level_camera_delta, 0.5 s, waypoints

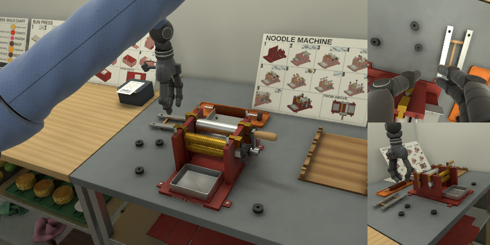R -109 613 1122, 0 100 -1, 30 1 95, 31, tips 0 -27 176, 15 26 178, -15 26 178. Base. Camera 760, -6 52 85, 99 11 0

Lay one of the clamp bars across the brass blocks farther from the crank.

R484569564502512500499t500500500i500500500m500500500 B500500500
